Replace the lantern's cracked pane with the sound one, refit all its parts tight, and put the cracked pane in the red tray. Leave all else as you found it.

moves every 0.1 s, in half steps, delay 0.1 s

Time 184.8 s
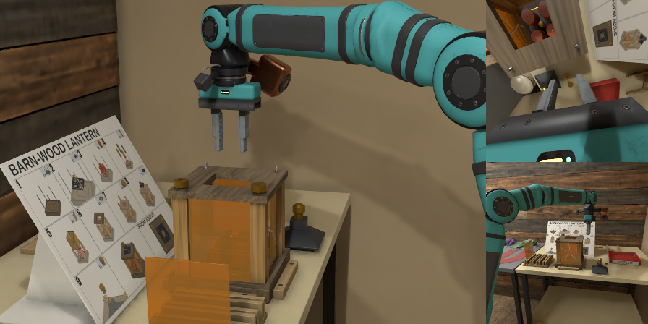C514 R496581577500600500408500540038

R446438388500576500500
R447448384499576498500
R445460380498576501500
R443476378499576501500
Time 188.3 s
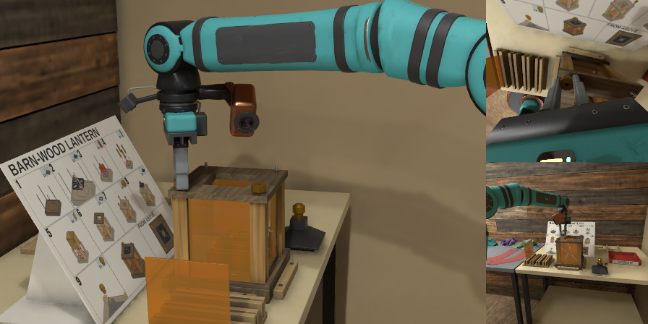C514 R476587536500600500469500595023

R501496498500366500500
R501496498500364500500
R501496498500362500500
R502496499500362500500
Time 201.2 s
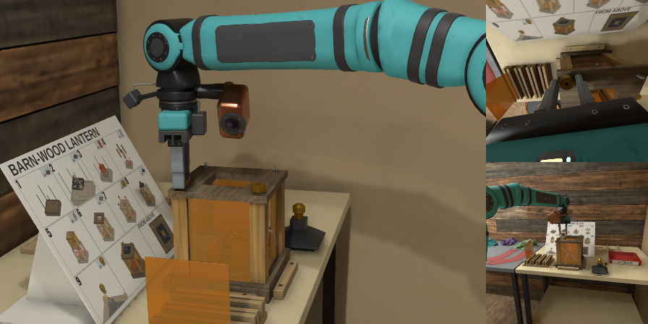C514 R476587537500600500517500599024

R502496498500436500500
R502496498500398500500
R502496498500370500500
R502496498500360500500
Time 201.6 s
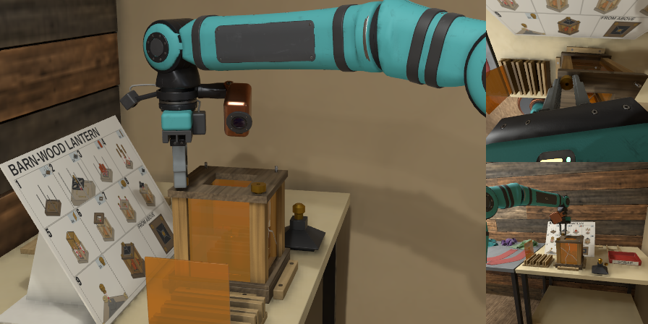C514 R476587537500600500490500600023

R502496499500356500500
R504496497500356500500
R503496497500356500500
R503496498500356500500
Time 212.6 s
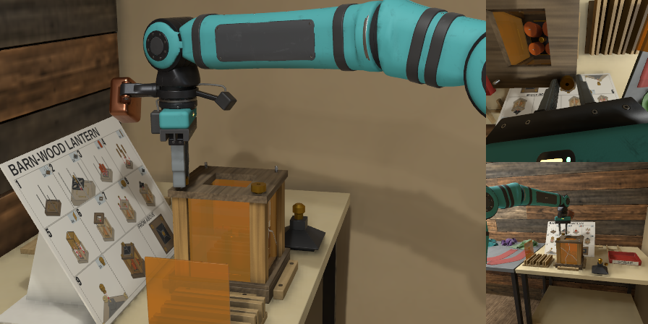C514 R476586537500600499474499404033

R501498497502642499500
R501498497502642499500
R501498499501642499500
R501498498500642500500
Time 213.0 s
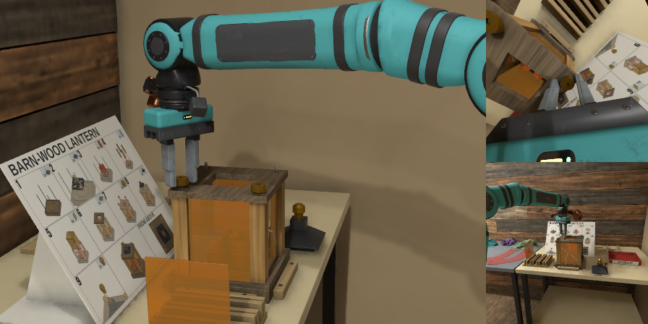C514 R476586537500600500417500445033

R501498498500644500500
R500498498500644500500
R502496498500642500500
R501496498500642498500
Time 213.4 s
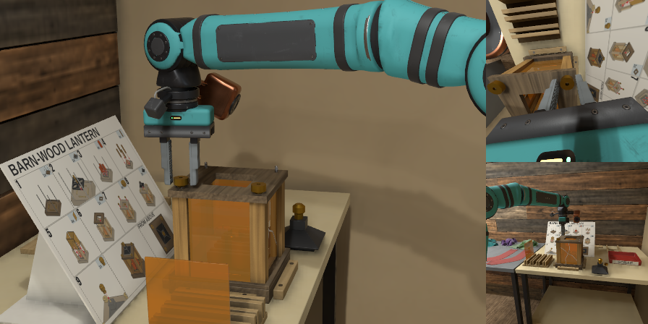C514 R476586537500600500406500534033

R501498497500642500500
R500498497500644500500
R501498498500642500500
R501496498500636500500
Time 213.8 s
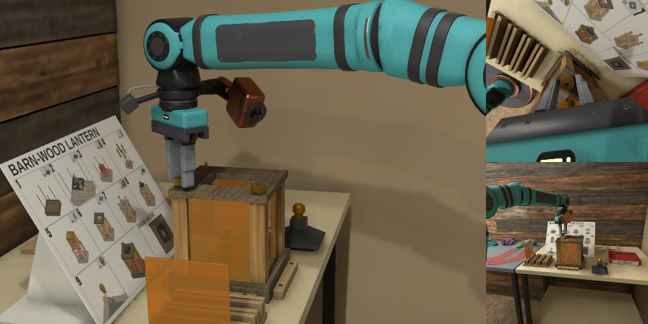C514 R476586537500600500451500587033

R503498499498606499500
R502498498498568500480
R502498498500522500500
R502498498500484500500
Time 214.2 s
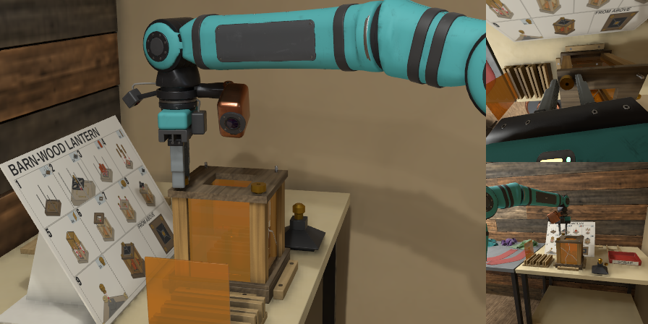C514 R476586537500600500515500599025

R502498498500438500500
R502496498500400500500
R502496498500374500500
R500496498500364500500
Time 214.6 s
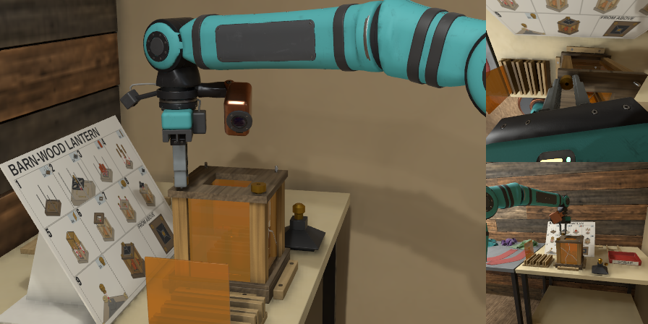C514 R476586537500600500481500598023

R501496498500362500500
R501496498500362500500
R503496497500362500500
R502496496500362500500
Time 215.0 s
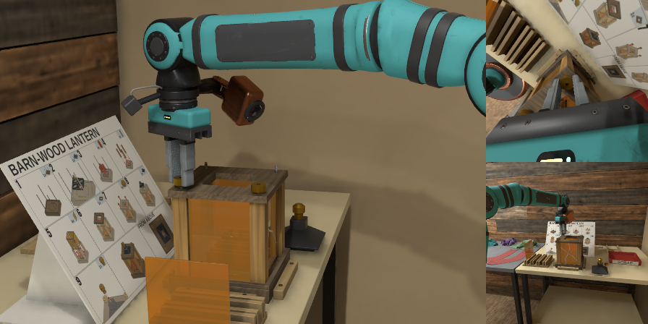C514 R476586537500600500417500556023

R503496496500360500500
R503494497500360500500
R502494496500362500500
R502494496500362500500
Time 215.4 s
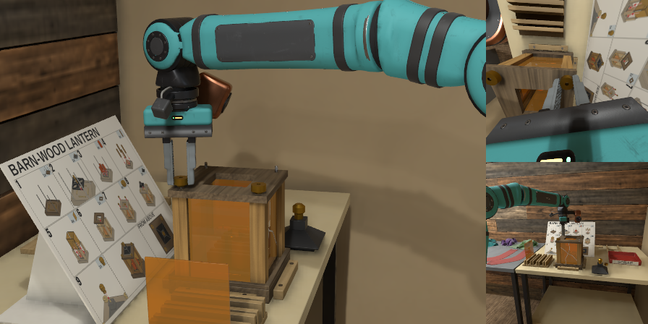C514 R476586537500600500402500479023

R503494497500362500500
R504494497500360500500
R503494497500362500500
R503494498500362500500
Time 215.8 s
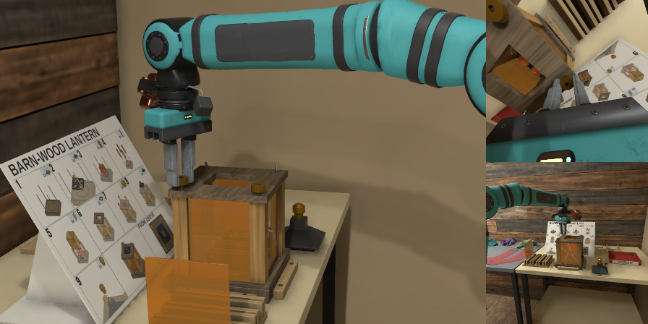C514 R476586537500600500439500421023

R504494498500362500500
R503494497500360500500
R504492498500360500500
R504492499500362500500
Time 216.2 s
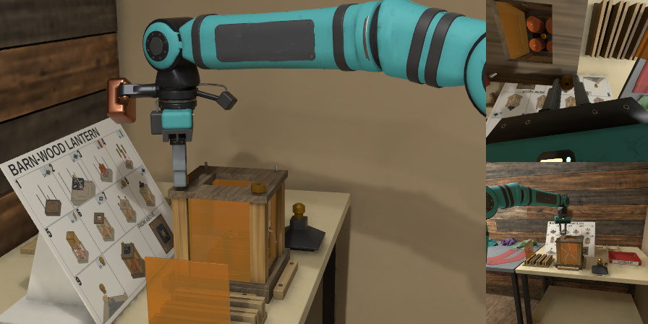C514 R476586536500600500524500403023

R503494499500362500500
R503496499501362498500
R501496499500362497500
R502496499499362498500
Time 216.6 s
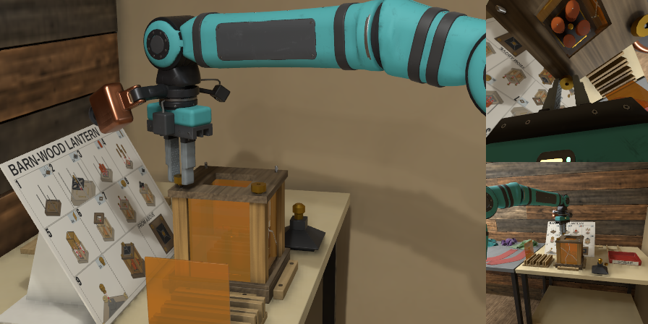C514 R476585536500600501586500449023

R502498499499362498500
R502498500500368500500
R502498498500406500500
R502496498500448500500
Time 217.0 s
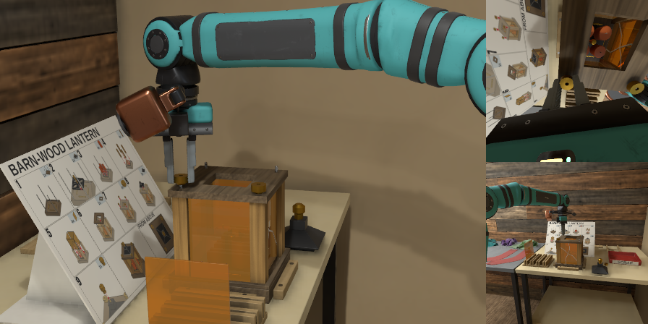C514 R476585536500600500599500516023

hold
hold
hold
hold
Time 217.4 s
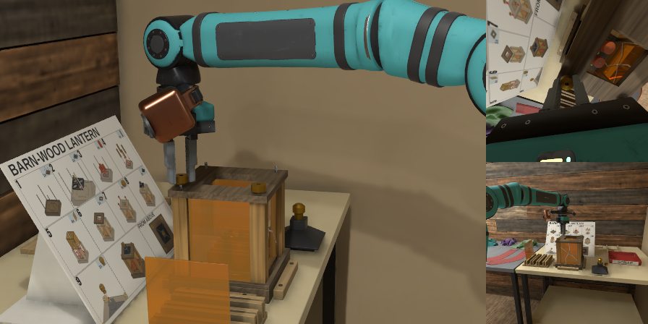C514 R476585536500600500593500538023

R501478498
R503458499500504500500
R503438503500518500500
R507430514500538500500
R513434539500568500500
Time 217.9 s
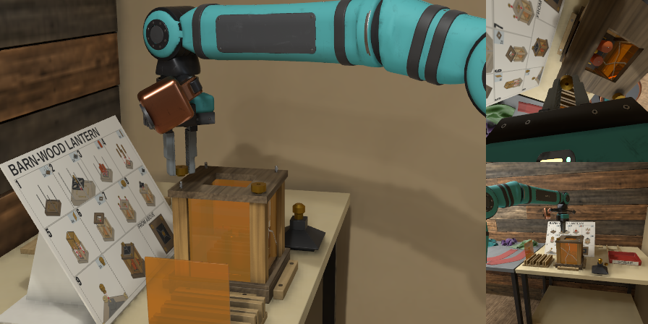C514 R477579537500600500594500533023

R523442568500592500500
R530462592500610500500
R536480606502618500500
R536500611502620500500
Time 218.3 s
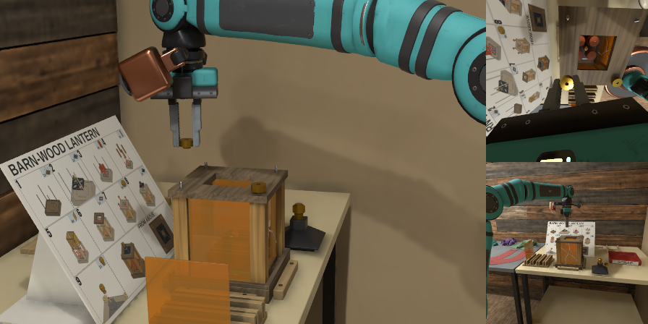C514 R480570548500600499598500482023

R537512610502622499500
R536526609502622499500
R535532606503622500500
R535542602503620500500
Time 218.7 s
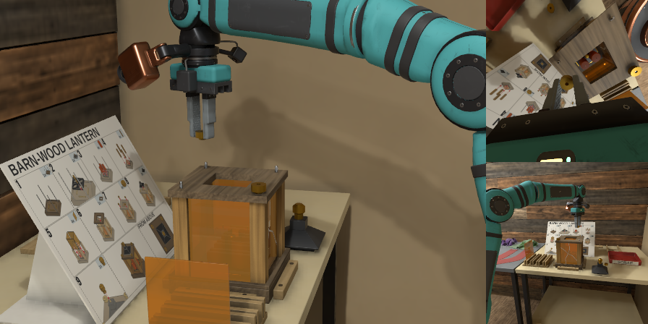C514 R486573567500600499563499422023

R534550597503620499500
R533560593502622501500
R529568590502622500500
R528574582502622500500
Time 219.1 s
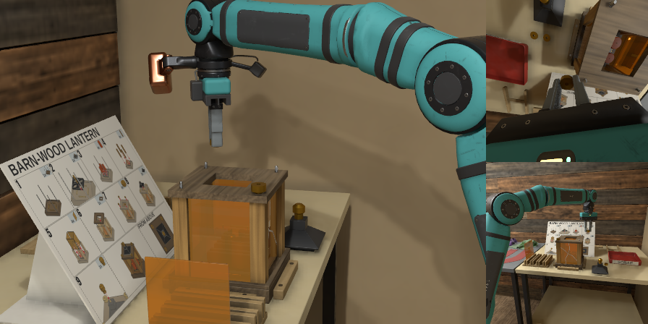C514 R491582584500600499498499400023

R527582577502616500500
R525592570502596499500
R521604565502572499500
R519616555502542499500
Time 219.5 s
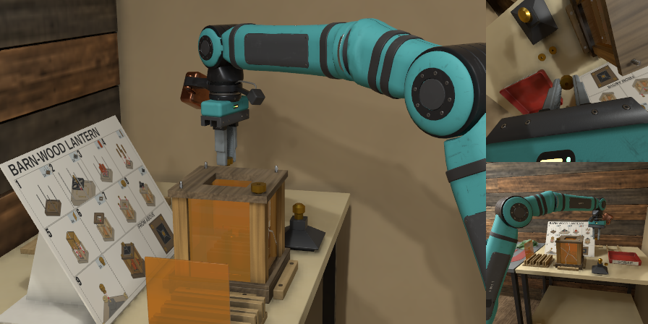C514 R496596597500600500439500421023

R516624547
R513628534
R510624524
R506608511
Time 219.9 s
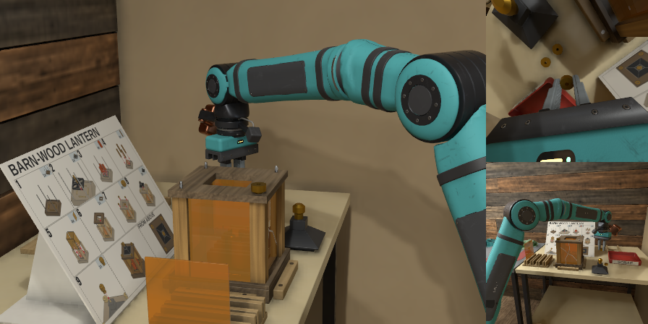C514 R498615604500600500429500429023

R504584504
R501558499
R501542499
R501526499
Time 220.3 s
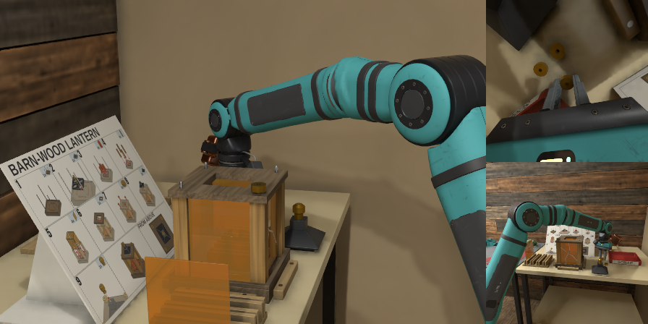C514 R498632606500600500429500429023

hold
hold
hold
R500500497500500500515
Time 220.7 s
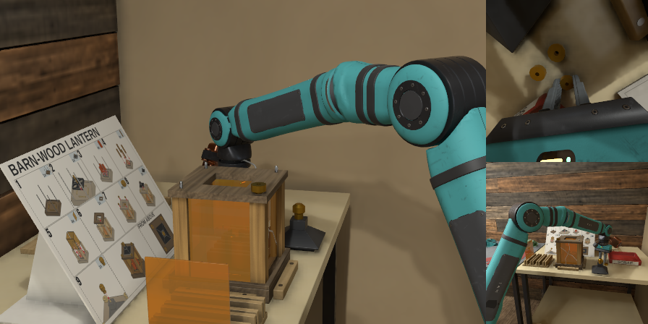C514 R498634606500600500429500429023

hold
R500498497
hold
R503480497500502500500
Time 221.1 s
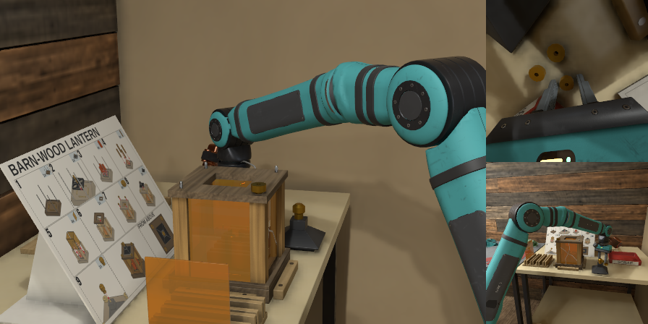C514 R498635606500600500429500429038

R501456499500504500500
R501420496500520500500
R501388490500542500500
R504366479500564500500
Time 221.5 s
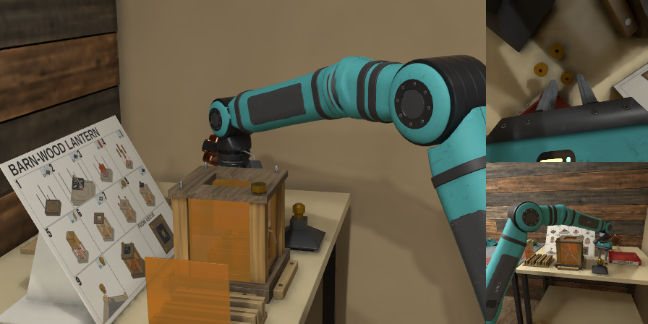C514 R498625606500600500423500436038

R505358465500576500500
R507358450500580500500
R509366435500582500500
R511374419500582500500
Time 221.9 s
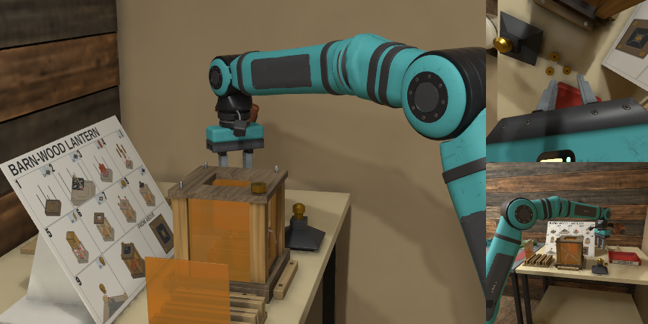C514 R499602599500600500403500476038

R513384406500582500500
R514394395500580500500
R518404386500580500500
R519416377500580500500
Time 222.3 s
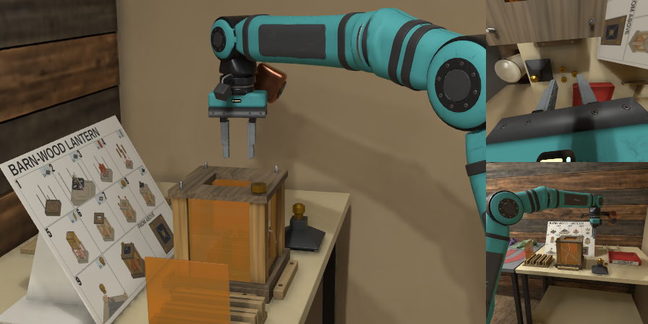C514 R502584583500600500403500523038

R520426370500582500500
R520438364498582501500
R519450359497582499500
R520464358497580499500
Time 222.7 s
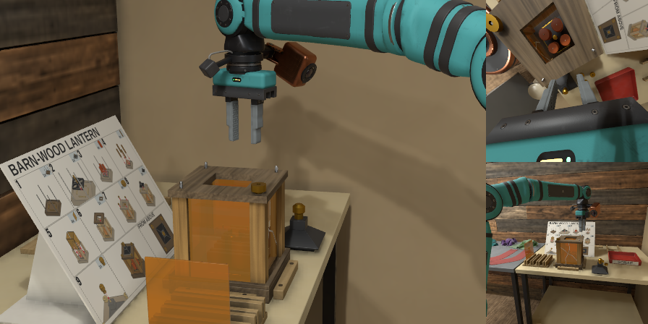C514 R505573561500600501424499565038

R519476354499580498500
R521494356500580500500
R521514359500578500500
R517534383497570501500
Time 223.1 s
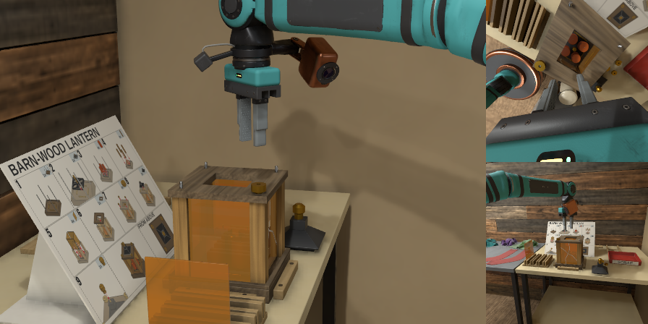C514 R508571538500600501461499592038

R512548418497556501500
R507544456498538501500
R502528480498520500500
R501510492
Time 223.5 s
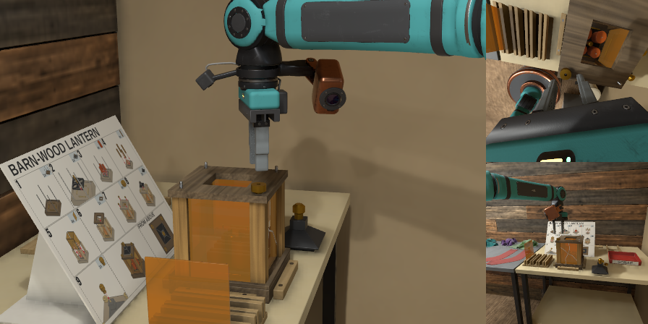C514 R509578528500600500485499599038

hold
hold
R502498498
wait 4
R502518498
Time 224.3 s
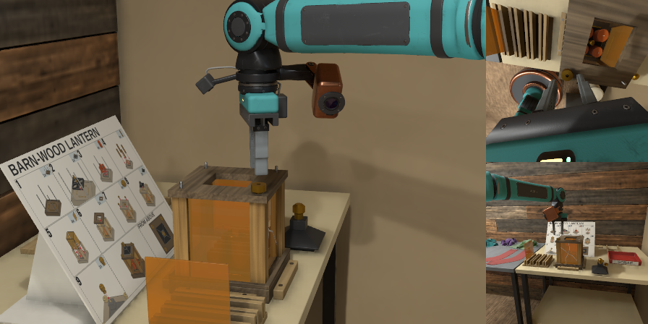C514 R509579527500600500487500599038

R502538500
R502548500
R500542500
R500526498
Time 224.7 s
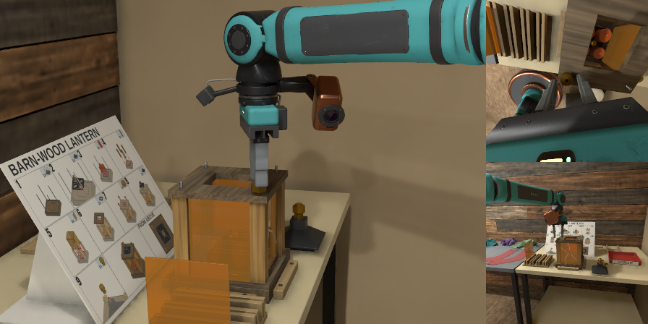C514 R509586528500600500487500599038

hold
hold
R502498498500500500475
hold
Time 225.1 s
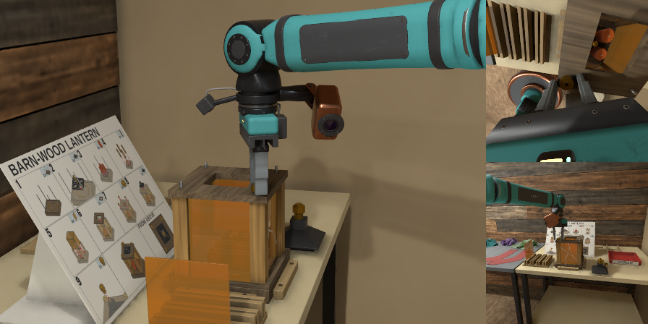C514 R509587528500600500487500599038

hold
hold
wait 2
R502498498502458500500
R502498498502414500500
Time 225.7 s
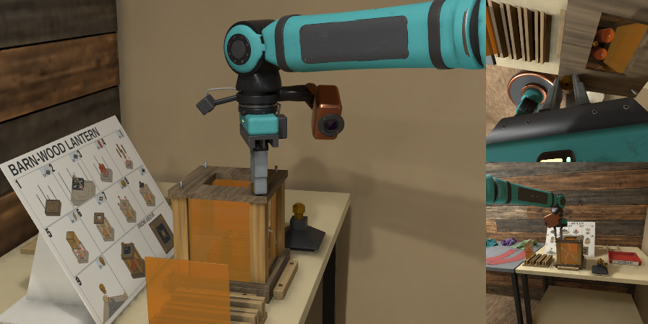C514 R509587527500600500487500599023

R502498498502378500500
R501498498502368501500
R501498498502366501500
R501498498502364501500
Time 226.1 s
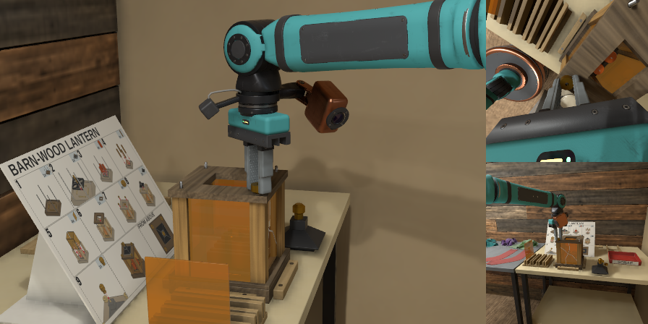C514 R509587528500600500429500571023

R502498499501364502500
R502498499500364500500
R501498498500364500500
R502498498500364500500
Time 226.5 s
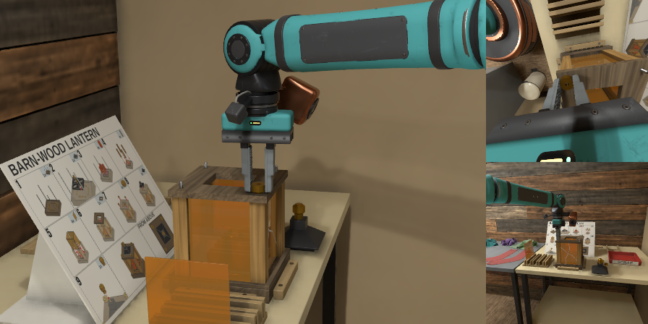C514 R509587528500600500400500500023

R502498498500364500500
R503498497500366500500
R504498497500366500500
R503498497500366500500
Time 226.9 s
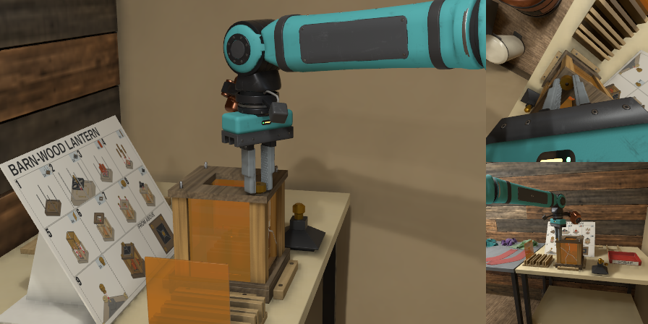C514 R509587528500600500423500437023

R503498497500364500500
R504498498500364500500
R504498499500364500500
R504498498500364500500
